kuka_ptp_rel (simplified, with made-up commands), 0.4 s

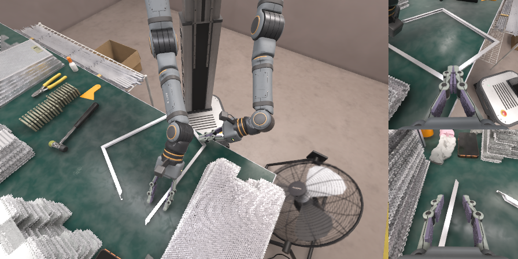R joints 30 0 47 -42 -41 -122, 698 -314 787, 63 -44 -64, -57 -82 0, 44. L joints 40 -15 25 45 -77 69, 500 -120 787, -22 -80 -56, -96 26 0, 0. Torso joints 755. Camera 879 -245 1436, -54 13 -83, 20 98 1

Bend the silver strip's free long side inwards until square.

R: PTP_REL {A1 -4.28, A2 0.36, A3 6.34, A4 -1.72, A5 -6.20, A6 4.81}
L: PTP_REL {A1 0.15, A2 0.00, A3 -0.27, A4 0.06, A5 0.08, A6 -0.09}
